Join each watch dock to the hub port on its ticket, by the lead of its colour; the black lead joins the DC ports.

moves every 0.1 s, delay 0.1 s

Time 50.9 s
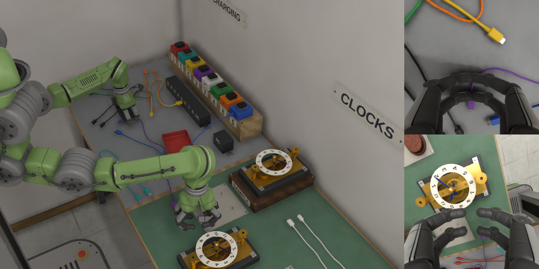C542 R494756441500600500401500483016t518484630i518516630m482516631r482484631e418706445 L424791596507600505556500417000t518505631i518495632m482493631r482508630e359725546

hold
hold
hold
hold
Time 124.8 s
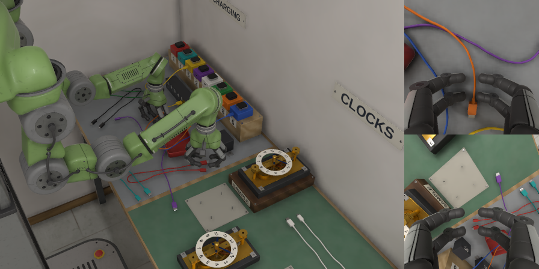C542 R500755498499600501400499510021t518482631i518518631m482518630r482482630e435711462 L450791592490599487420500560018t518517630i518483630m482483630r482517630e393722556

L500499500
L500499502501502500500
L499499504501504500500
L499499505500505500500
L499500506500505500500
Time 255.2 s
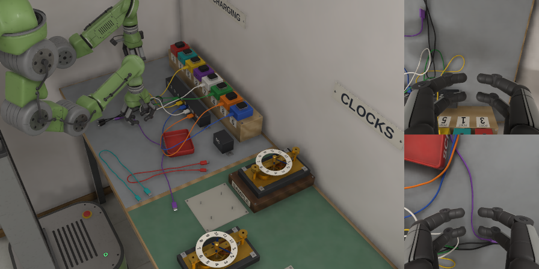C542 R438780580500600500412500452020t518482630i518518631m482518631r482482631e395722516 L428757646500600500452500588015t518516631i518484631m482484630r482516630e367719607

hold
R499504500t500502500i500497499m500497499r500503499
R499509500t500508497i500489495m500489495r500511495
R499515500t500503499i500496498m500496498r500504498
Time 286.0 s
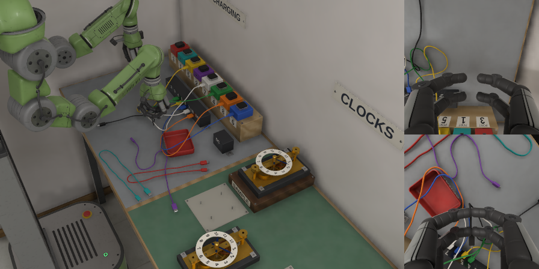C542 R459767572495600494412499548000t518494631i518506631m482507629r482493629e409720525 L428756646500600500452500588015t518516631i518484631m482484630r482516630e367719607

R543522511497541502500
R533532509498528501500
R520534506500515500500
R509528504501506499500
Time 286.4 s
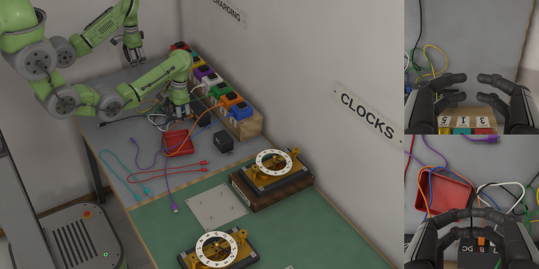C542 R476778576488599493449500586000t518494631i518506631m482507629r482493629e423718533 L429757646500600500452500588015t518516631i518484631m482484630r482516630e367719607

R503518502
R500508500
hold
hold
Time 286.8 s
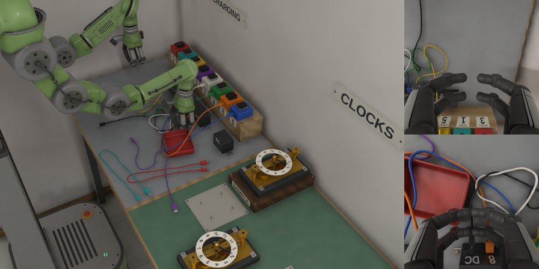C542 R477785577488599494451500587000t518494631i518506631m482507629r482493629e424719533 L428756646500600500452500588015t518516631i518484631m482484630r482516630e367719607

hold
R502499500502498497500
R504499501503496496500
R504500501502497497500
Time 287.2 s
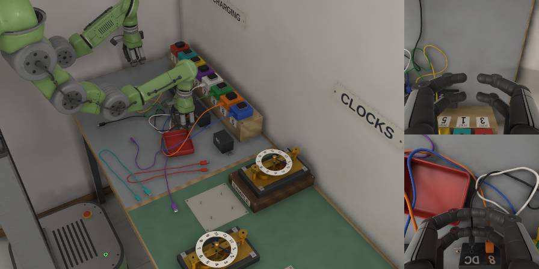C542 R478785578491600495450499586000t518494631i518506631m482507629r482493629e423720532 L428757646500600500452500588015t518516631i518484631m482484630r482516630e367719607

R503502500
R502502500
R502502501
R502501501
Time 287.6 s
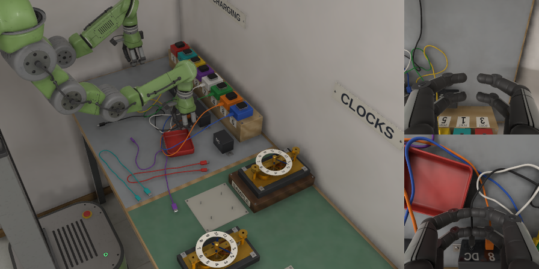C542 R480786578493600496448500585000t518494631i518506631m482507629r482493629e424720533 L428757646500600500452500588015t518516631i518484631m482484630r482516630e367719607

R502501501
R501500500
R502499501
R504498502
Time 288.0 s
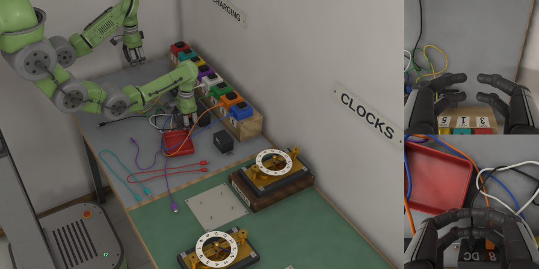C542 R481786579493600496448499586000t518494631i518506631m482507629r482493629e425719533 L428756646500600500452500588015t518516631i518484631m482484630r482516630e367719607

R505496503
R506496503
R507496503
R507495504
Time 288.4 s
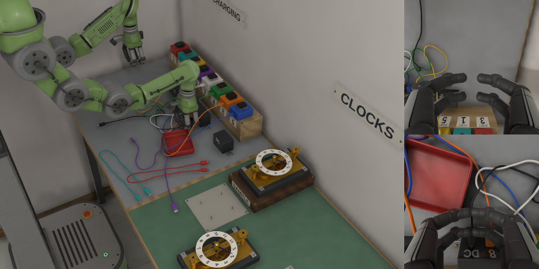C542 R482786579492600496448499586000t518494631i518506631m482507629r482493629e427717535 L428756646500600500452500588015t518516631i518484631m482484630r482516630e367719607

R507496504
Rr500533469
R506495503
hold
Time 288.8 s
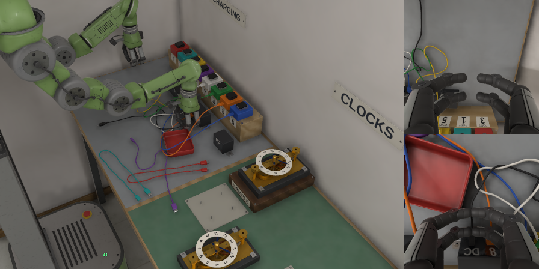C542 R483786580492600496448499586000t518494631i518506631m482507630r482493630e427717535 L428756646500600500452500588015t518516631i518484631m482484630r482516630e367719607

Rm500467469
R505496503i500466466m500468469r500532469
R502497501t500517485i500474477m500475479r500525479
R499499500t500502494i500492492m500492493r500507493
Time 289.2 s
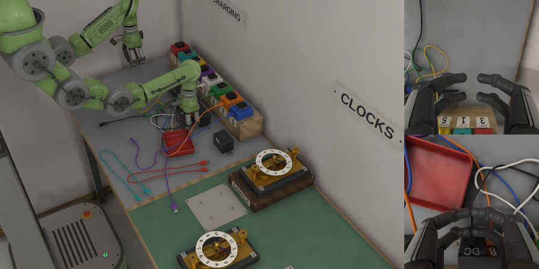C542 R483786580492600496448499586000t518494631i518506631m482507630r482493630e427717535 L428756646500600500452500588015t518516631i518484631m482484630r482516630e367719607

R499499499500500500500t500491499i500508499m500507500r500493500
R498498499t500490500i500511500m500510501r500490501
R495489497t500490501i500513501m500511501r500490501
R491478495500499500500t500496501i500507501m500507501r500492501
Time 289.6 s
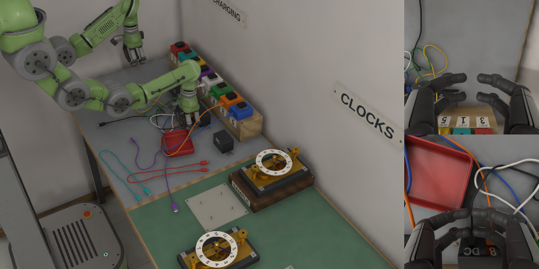C542 R482785580492600496448499586011t518486630i518512630m482513630r482487630e426718534 L429757646499600500452500588015t518516631i518484631m482484630r482516630e367719607

R486465494500494500500i500502500m500502500r500498500
R481458494500486500500r500501500
R472468496500471500500m500499500
R463485498500456500500
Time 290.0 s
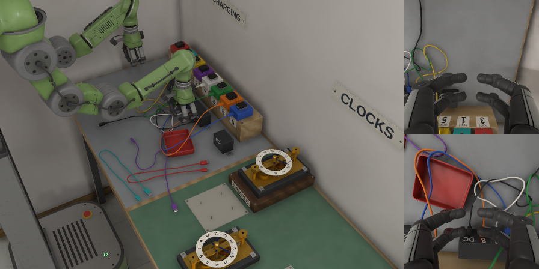C542 R476771578494600496436499577018t518483630i518517630m482517630r482483630e419719531 L428756646500600500452500588015t518516631i518484631m482484630r482516630e367719607

R459496500500449500500
R459499501501448500500
R459500502501448500500
R460501503501448500500
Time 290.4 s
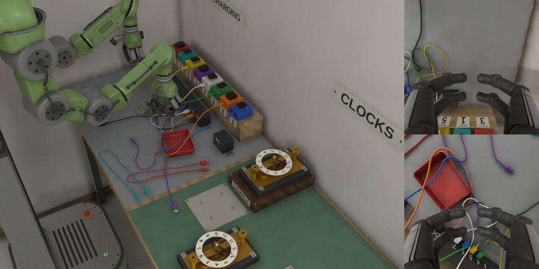C542 R459769578499600495401500513017t518483630i518517630m482517630r482484630e406721525 L428757646499600500452500588015t518516631i518484631m482484630r482516630e367719607

R461501505501448500500
R460501507501448501500
R459500508501448501500
R458500509501449502500
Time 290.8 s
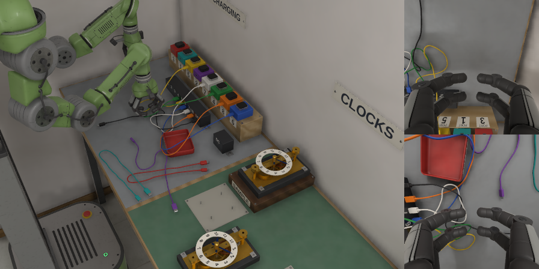C542 R442769581503600497421500439017t518483630i518517630m482517630r482484630e396721520 L428757646499600500452500588015t518516631i518484631m482484630r482516630e367719607

R458500510501449502500
R457501511500449502500
R454501511500448502500e489490494 Le501501500
R454503511500449502500
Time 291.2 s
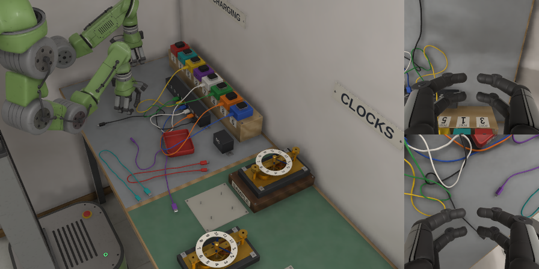C542 R424770586502600499485500401017t518483630i518517630m482517630r482484630e391719517 L428757646499600500452500588015t518516631i518484631m482484630r482516630e367719607

R459513510501455502500
R466523507501464502500
R479525503500479501500
R492521501500492500500
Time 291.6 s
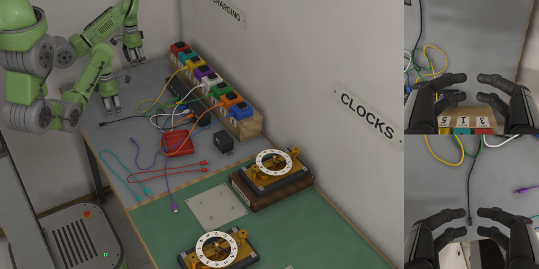C542 R407776590500600500545500411017t518483630i518517630m482517630r482484630e388720516 L428756646500600500452500588015t518516631i518484631m482484630r482516630e367719607

R498513500
R500505499501500501500
hold
hold
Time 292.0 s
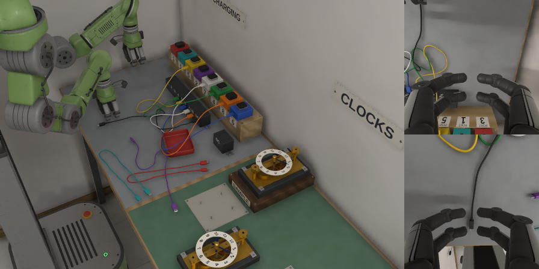C542 R406781591500600500548500412017t518483630i518517630m482517630r482484630e388721516 L428757646500600500452500588015t518516631i518484631m482484630r482516630e367719607

L499499499
hold
hold
R500503499500501500500
R500508499
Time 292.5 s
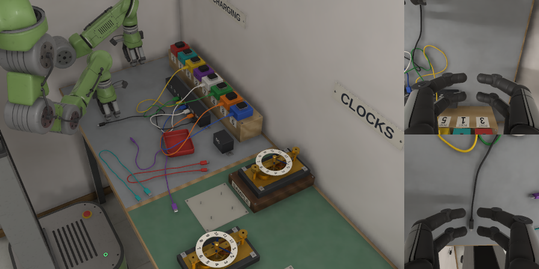C542 R407782591500600500548500412017t518483630i518517630m482517630r482484630e388721516 L428757646500600500452500588015t518516631i518484631m482484630r482516630e367719607

R499513498500502500500
R499517498500503500500
R499517499500503499500
R499516499500503499500
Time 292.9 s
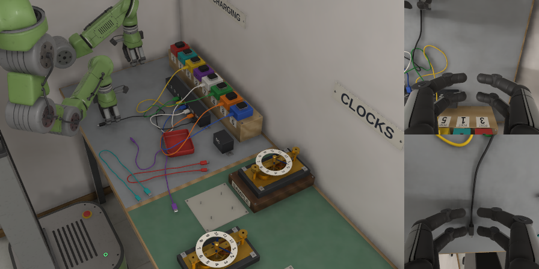C542 R407788590500600500544500410017t518483630i518517630m482517630r482484630e388723516 L428756646500600500452500588015t518516631i518484631m482484630r482516630e367719607

R499511498501502500500
R500506499501501500500
R500503499
hold
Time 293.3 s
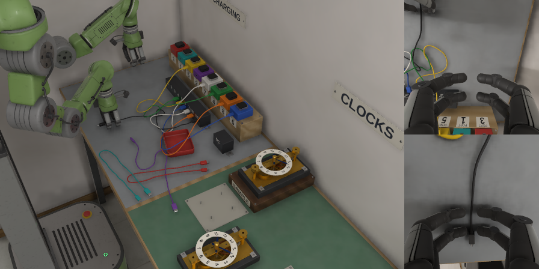C542 R406792590500600500543500410017t518484630i518517630m482517630r482484630e388725515 L428756646500600500452500588015t518516631i518484631m482484630r482516630e367719607

hold
Rt500504498i500494497m500494497r500506497
Rt500512493i500481489m500482489r500518489
Rt500520487i500471479m500471479r500529479
R499499500t500521485i500471476m500471476r500529476
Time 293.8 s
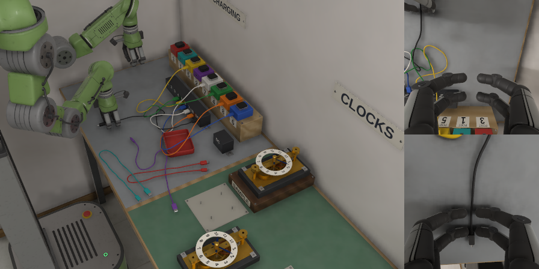C542 R406792590500600500543500410000t518491626i518506625m482509626r482492626e388725515 L428757646500600500452500588015t518516631i518484631m482484630r482516630e367719607

Rt501517490i500477483m500472479r500528479
Ri500476482
Ri500476481
Rt500517488i500474478m500471476r500529476
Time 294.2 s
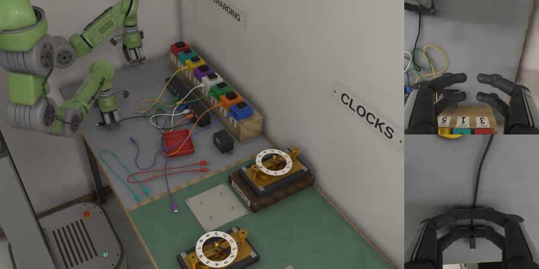C542 R406792590500600500543500410000t519494627i518505627m482508627r482493627e388725515 L428757646500600500452500588015t518516631i518484631m482484630r482516630e367719607

Rt499518486i500473476m500470474r500530474
Rt499519486m500469474
Rt499519484i500472474m500468472r500531472
R500500499t500519484i500471473r500532472
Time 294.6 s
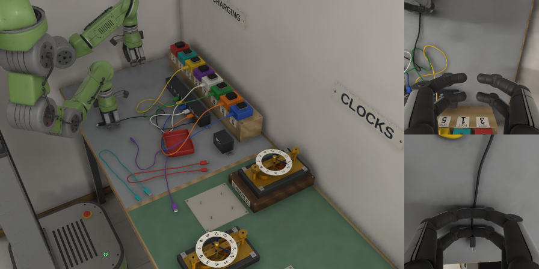C542 R406792590500600500543500410000t518495628i518505628m482508629r482493629e388725515 L428757646500600500452500588015t518516631i518484631m482484630r482516630e367719607

Rt500520484m500468471r500532471
hold
Ri500470473
Rt500520483i500470472m500467470r500533470
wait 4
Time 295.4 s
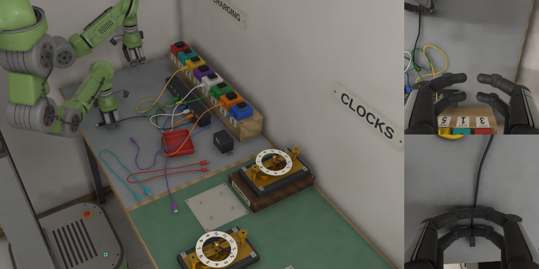C542 R406792590500600500543500410000t518496628i518505628m482508630r482493629e388725515 L428756646500600500452500588015t518516631i518484631m482484630r482516630e367719607

hold
R501497499
R502488499
R506476499500503500500i500469472m500467469r500533469
R512464498500511500500i500469471
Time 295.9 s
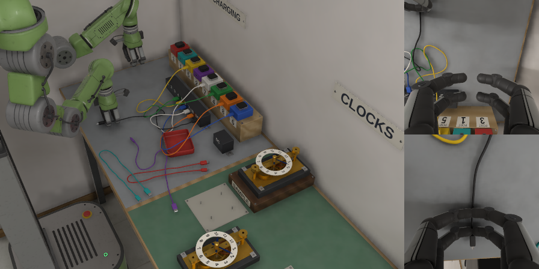C542 R408787590500600500541500409000t518496628i518505629m482508630r482493630e388723515 L428757646500600500452500588015t518516631i518484631m482484630r482516630e367719607

R518461496500522500500m500466468
R523468493500536500500t500521482r500533468
R526477490499545500500
R526481489499548500500
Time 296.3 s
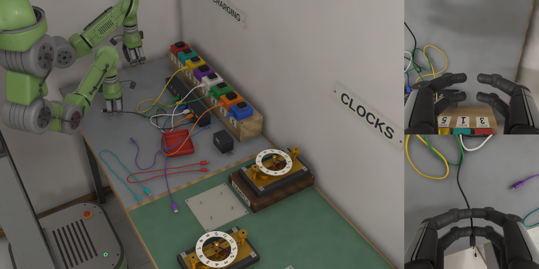C542 R417773588500600500494500400000t518496629i518505629m482508630r482493630e390720516 L428756646500600500452500588015t518516631i518484631m482484630r482516630e367719607

R524482489500548500500
R522483489500548500500
R522483489499548500500
R523484488499549500500
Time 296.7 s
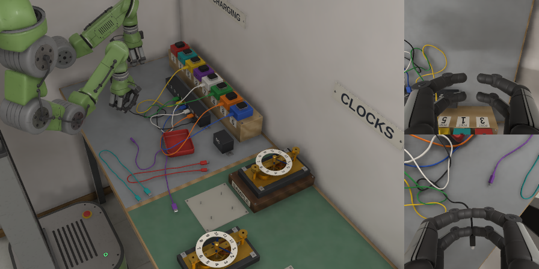C542 R427766583500600500429500429000t518496629i518505629m482508630r482493630e392720516 L428756646500600500452500588015t518516631i518484631m482484630r482516630e367719607

R526486486500548500500
R530489482500548500500
R535492478499548500500
R540495474499547500500
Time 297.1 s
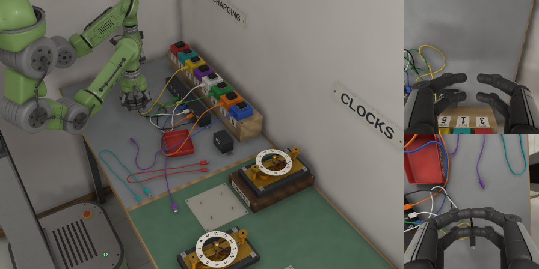C542 R441761576500600500400500494000t518496629i518505629m482508630r482493630e396720516 L428756646500600500452500588015t518516631i518484631m482484630r482516630e367719607

R545497471500547500500
R547499470500546499500
R547500470499543499500
R547502470498540500500
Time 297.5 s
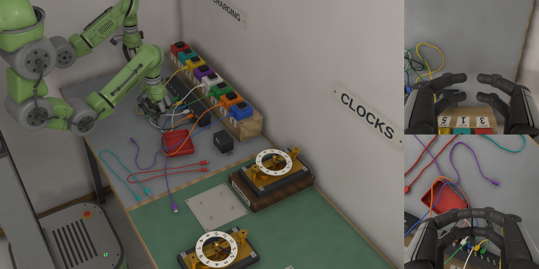C542 R461760563500600501419499559000t518496629i518505629m482508630r482493630e403721517 L428756646500600500452500588015t518516631i518484631m482484630r482516630e367719607

R548505470498534501500
R549508469497526502500
R548514469497518503500
R546523469497509504500
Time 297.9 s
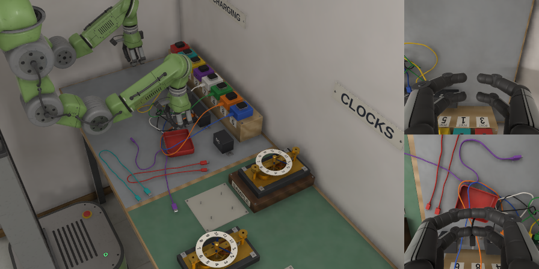C542 R482765550495600498450499587000t518496629i518505629m482508630r482493630e418720518 L428756646500600500452500588015t518516631i518484631m482484630r482516630e367719607

R540530474497502504500
R530536484497499503500
R519536494
R509529500
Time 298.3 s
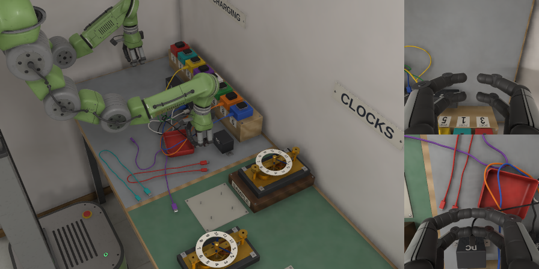C542 R496779542488599494452500588000t518496629i518505629m482508630r482493630e430719518 L428757646500600500452500588015t518516631i518484631m482484630r482516630e367719607

R503518502
R500508502
R499502501
hold
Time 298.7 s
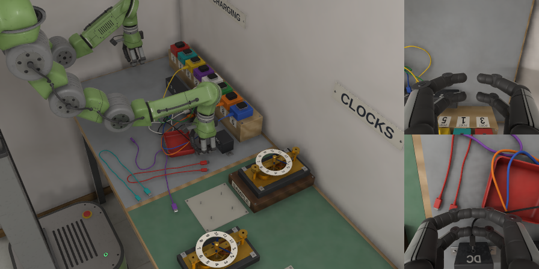C542 R497784542490599494452500588000t518496629i518505629m482508630r482493630e431719519 L428756646500600500452500588015t518516631i518484631m482484630r482516630e367719607

R499500500
hold
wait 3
R498499500
hold
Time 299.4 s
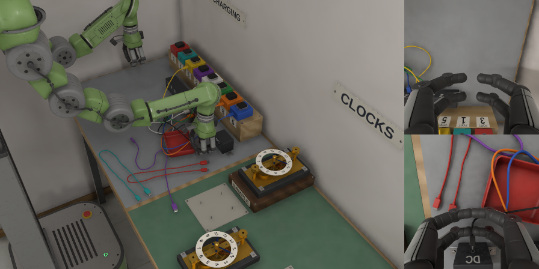C542 R497784542490599494452500588000t518496629i518505629m482508630r482493630e430719519 L428756646500600500452500588015t518516631i518484631m482484630r482516630e367719607

hold
R503498501500499502500
R505498502499499503500
R505499502499499502500
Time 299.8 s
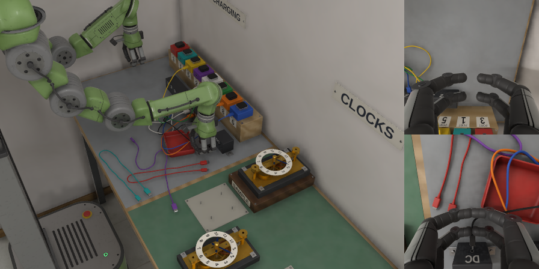C542 R498784543488599494451500587000t518496629i518505629m482508630r482493630e433717520 L428756646500600500452500588015t518516631i518484631m482484630r482516630e367719607

R503502502
R502502501
R501501501
R501502501
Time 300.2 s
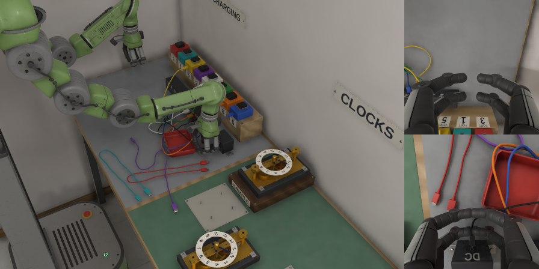C542 R499785544487599493450500587000t518496629i518505629m482508630r482493630e435716521 L428757646500600500452500588015t518516631i518484631m482484630r482516630e367719607

R501502501
R502500501
R503499501
R504498502
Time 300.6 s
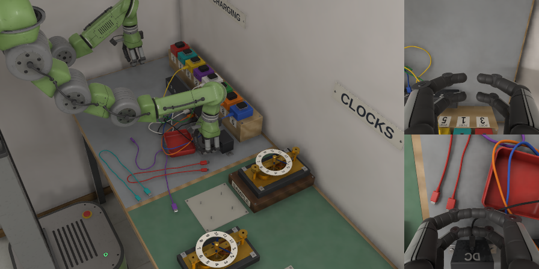C542 R500786544487599493450499587000t518496629i518505629m482508630r482493630e436715521 L428756646500600500452500588015t518516631i518484631m482484630r482516630e367719607

R505496503
R507496504
R508496504
R507496504
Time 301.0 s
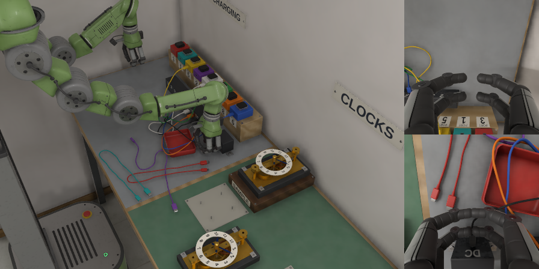C542 R501785545486599493451499587000t518496629i518505629m482507630r482493630e439713522 L428756646500600500452500588015t518516631i518484631m482484630r482516630e367719607

R507496504
hold
hold
R507496504r500534467
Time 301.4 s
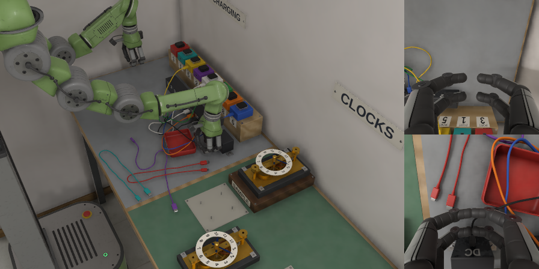C542 R501785545486599493451499587000t518496629i518505629m482507631r482493630e439713522 L428756646500600500452500588015t518516631i518484631m482484630r482516630e367719607

hold
Ri500469471r500533468 L501500499500501500500
R503497501500500500500t500514488i500476480m500474478r500526478 L504500492500505500500
R499498499t500500497i500494495m500492493r500508493 L508501483500509500500
R499499499t500489502i500509501m500507499r500493500 L513501471500516500500
